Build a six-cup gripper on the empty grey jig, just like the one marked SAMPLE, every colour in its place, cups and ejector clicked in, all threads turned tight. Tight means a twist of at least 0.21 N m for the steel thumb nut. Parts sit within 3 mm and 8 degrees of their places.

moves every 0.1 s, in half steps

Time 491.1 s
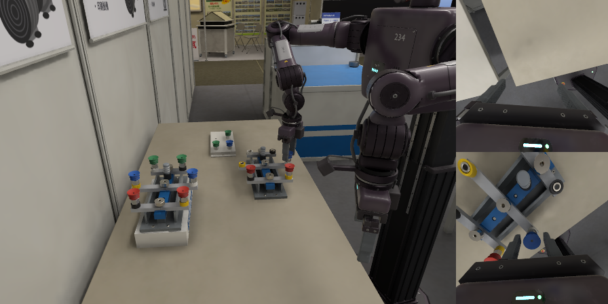C526 R552632507500600500557500582047e549532573 L563609370500600500530500595110e631516357

R502498502
R502494502
R499482504
R495472509
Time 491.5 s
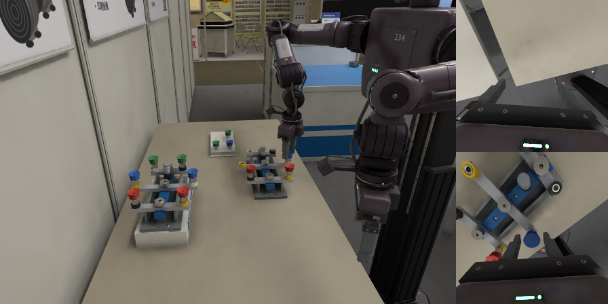C526 R552630507500600500557500582047e550531574 L563609370500600500530500595110e631516357

R477464529
R458464548
R439478568
R427494580
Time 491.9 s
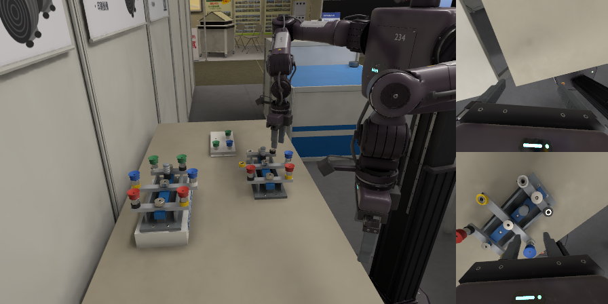C526 R541624518499600500557500582047e556527584 L563609370500600500530500595110e631516357

R425504584e534492544
R425508584
R425508582
R425508582
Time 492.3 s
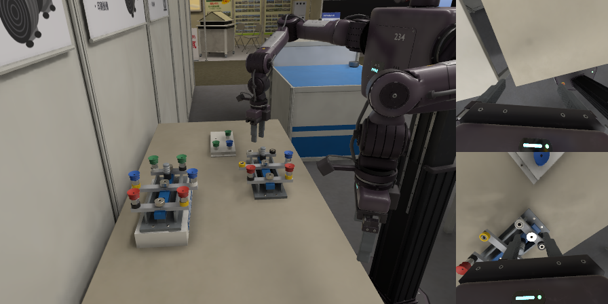C526 R524626537500600500557500582047e562527592 L563609371500600500530500595110e631516357

R425506582
R425508582
R427510582
R429512578e484500483
